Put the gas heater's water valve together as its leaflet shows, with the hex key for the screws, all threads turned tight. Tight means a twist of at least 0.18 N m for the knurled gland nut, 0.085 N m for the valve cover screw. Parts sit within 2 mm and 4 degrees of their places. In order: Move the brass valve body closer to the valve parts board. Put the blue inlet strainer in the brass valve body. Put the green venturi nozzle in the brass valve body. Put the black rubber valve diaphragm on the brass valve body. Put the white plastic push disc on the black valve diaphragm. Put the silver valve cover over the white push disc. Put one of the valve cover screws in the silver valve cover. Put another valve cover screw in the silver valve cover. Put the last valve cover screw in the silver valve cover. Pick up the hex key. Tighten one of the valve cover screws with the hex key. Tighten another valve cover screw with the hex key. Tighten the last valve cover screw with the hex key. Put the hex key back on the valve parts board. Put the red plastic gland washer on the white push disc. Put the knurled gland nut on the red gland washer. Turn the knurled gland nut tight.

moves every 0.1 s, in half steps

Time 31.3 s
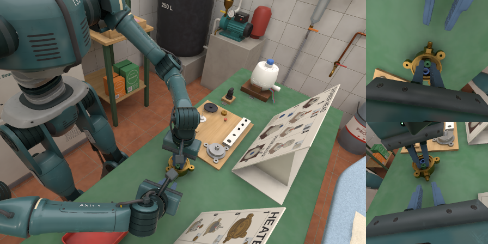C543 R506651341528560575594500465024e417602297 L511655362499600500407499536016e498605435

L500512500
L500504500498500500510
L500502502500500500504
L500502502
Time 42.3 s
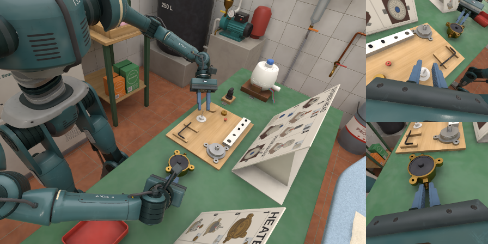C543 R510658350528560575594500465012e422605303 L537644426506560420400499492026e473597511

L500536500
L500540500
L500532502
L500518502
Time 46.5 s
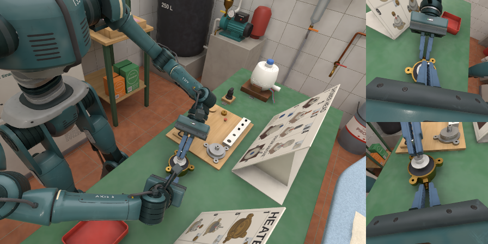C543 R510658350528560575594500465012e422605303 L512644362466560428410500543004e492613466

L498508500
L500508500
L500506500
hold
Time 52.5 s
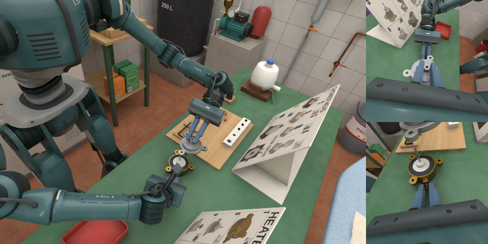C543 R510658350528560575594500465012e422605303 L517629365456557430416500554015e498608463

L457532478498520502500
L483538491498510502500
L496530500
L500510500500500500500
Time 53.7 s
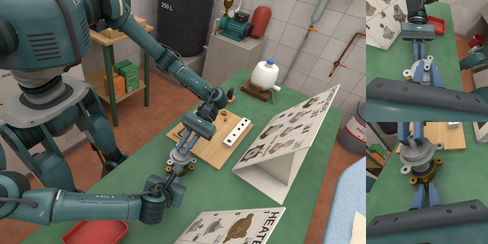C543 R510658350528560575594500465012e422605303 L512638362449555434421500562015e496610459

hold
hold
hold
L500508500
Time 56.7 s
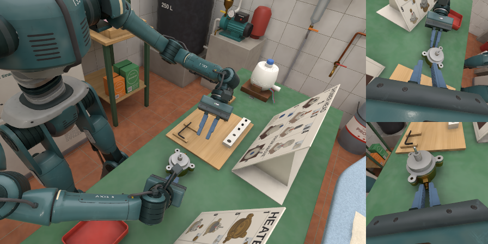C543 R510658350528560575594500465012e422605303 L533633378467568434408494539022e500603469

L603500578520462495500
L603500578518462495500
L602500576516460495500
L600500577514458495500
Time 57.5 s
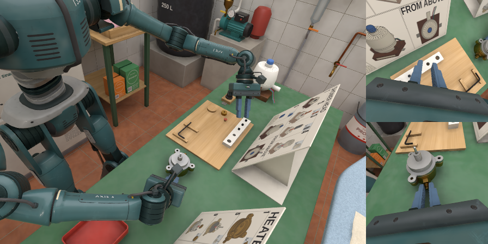C543 R510658350528560575594500465012e422605303 L574636408508582443402497482022e504593476

L521570515504482496500
L506560504
L500534500
hold
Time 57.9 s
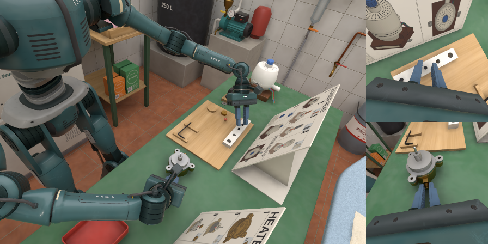C543 R510658350528560575594500465012e422605303 L576648411514583445403499475022e502597475

hold
hold
L500512498
L500524498
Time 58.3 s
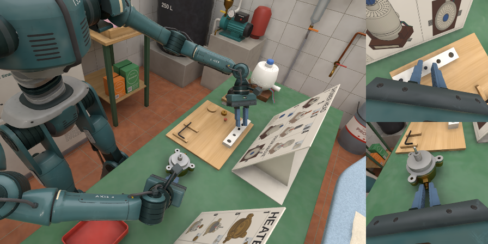C543 R510658350528560575594500465012e422605303 L576650410514583445403500475022e502597475

L500528498
L500522500
L500514500
hold
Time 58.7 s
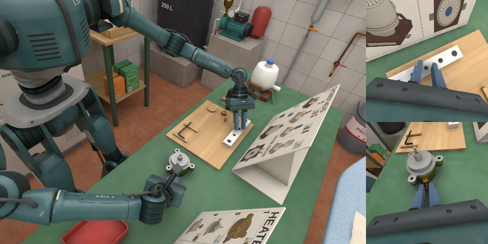C543 R510658350528560575594500465012e422605303 L576654410514583445403499475022e502598473

L500500500
hold
L500500500500500500478
L500500500
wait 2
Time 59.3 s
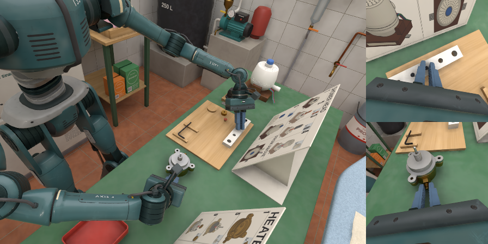C543 R510658350528560575594500465012e422605303 L576654410514583445403500475009e502599473

hold
hold
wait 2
L500480500
L498458498
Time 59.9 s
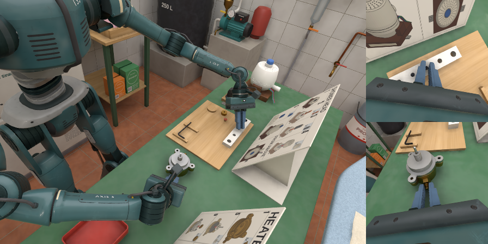C543 R510658350528560575594500465012e422605303 L576651410514582445403500475009e502598474

L492432492500498500500
L481422479500494500500e499486524
L455440452500492502500e493500518
L432472430500490502500e489514511
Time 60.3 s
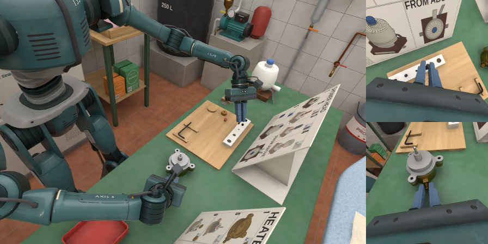C543 R510658350528560575594500465012e422605303 L569638403516583446405499470009e502596478

L419492416500488500500
L417498414500488500500
L417500414500490500500
L419502414500490502500
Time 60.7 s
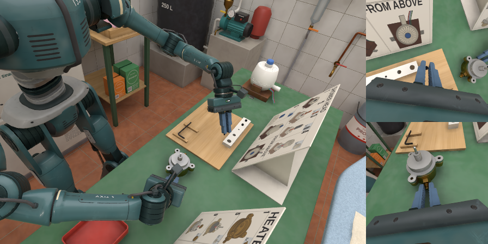C543 R510658350528560575594500465012e422606303 L552637386521583448407500463009e500600477

L419502416500488502500
L417502416498488500500
L419500416498490500500
L421502420500490500500
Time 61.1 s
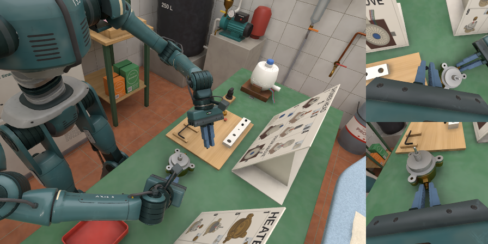C543 R510658350528560575594500465012e422606303 L534637368524583449411499455009e498606468

L432510428500490500500
L443520441500492500500
L466534466
L485542487
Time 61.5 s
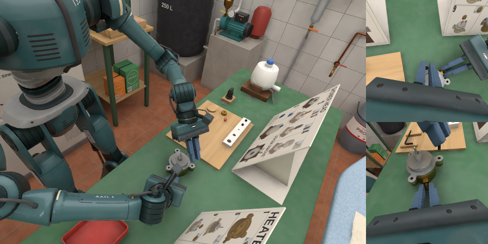C543 R510658350528560575594500465012e422606303 L524643358527583451413499451009e496611457

L498530498498500500500
hold
hold
hold
L500504500
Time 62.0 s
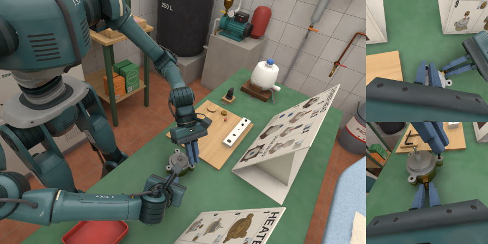C543 R510658350528560575594500465012e422606303 L524645358527583450413499451009e495612458

L500508500
L500510500
L500510500
hold
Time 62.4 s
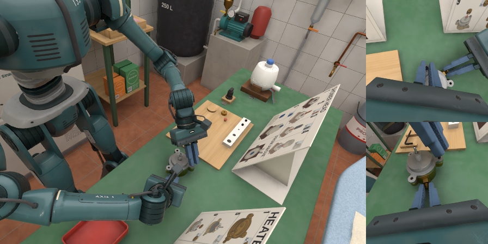C543 R510658350528560575594500465012e422606303 L524647358527583451413499451009e494612458

hold
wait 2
L500502500
L500504500
L498508500
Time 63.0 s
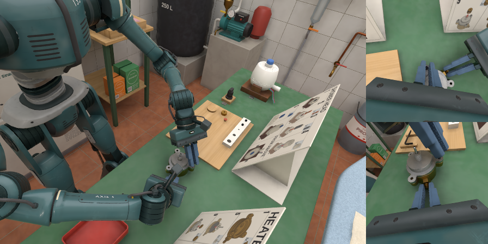C543 R510658350528560575594500465012e422606303 L524648358527583450413499451009e494613458

L498508500
L500506500
hold
hold
L500502500500500500510
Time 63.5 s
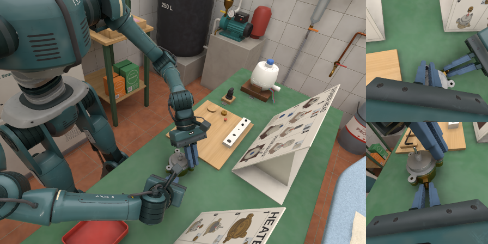C543 R510658350528560575594500465012e422606303 L524649358527583450413499451009e494613458

L500502500500500500505
hold
hold
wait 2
L500486500
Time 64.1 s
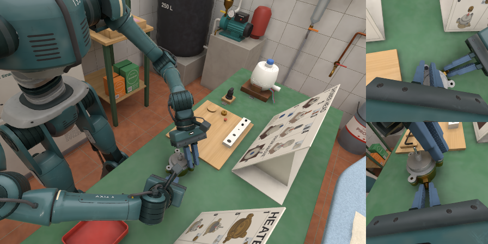C543 R510658350528560575594500465012e422606303 L524649358527583450413499451014e494613458

L504470504500500500508
L523458525496500498500e507488522
L547458549494502496500
L568474572492504494500
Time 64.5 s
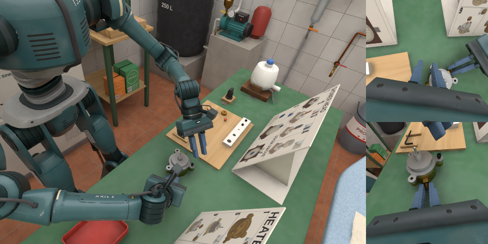C543 R510658350528560575594500465012e422605303 L530641365528581448412499452022e495611463

L581488584488504495500
L585498589488504495500
L585500589488504493500
L583500590488504493500
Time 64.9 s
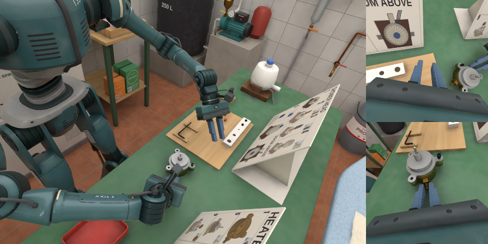C543 R510658350528560575594500465012e422605303 L548640383530574440411499455022e495605479

L583500590488502493500
L585498589488502493500
L585500589488504495500
L583500588488504493500
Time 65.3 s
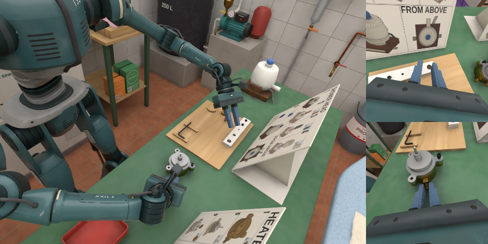C543 R510658350528560575594500465012e422605303 L567640402531567433410498457022e494600489

L581500584488504493500
L570508576490504495500
L558516563492502494500
L534534538496502496500
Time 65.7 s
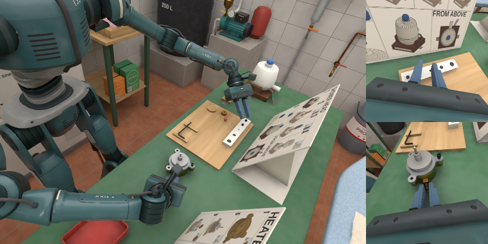C543 R510658350528560575594500465012e422605303 L581642417533560427409499458022e495600488

L515542515
L504530502
hold
L500502500
hold
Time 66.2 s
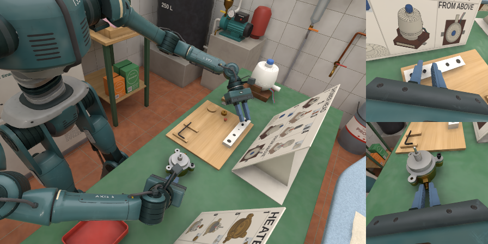C543 R510658350528560575594500465012e422605303 L582648418533560427409499459022e495602484

hold
hold
L500512502
L500524502
L500528500
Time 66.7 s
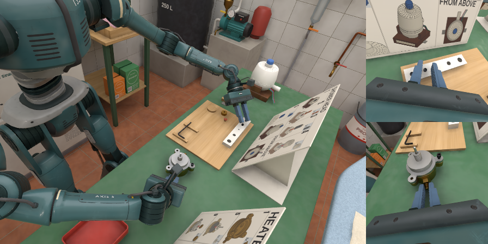C543 R510658350528560575594500465012e422605303 L582650418533560427409499459022e495602483

L500522500
L500512500
hold
hold
